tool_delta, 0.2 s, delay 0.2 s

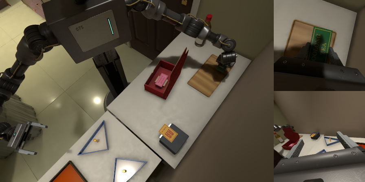R -530 679 115, 98 7 -18, -19 5 -98, 110. L 554 977 689, 30 88 37, 78 0 -63, 60. Base. Camera 1005, -9 89 45, 99 10 0

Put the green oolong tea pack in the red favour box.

R500500500 L500497500499500502496 B500500500
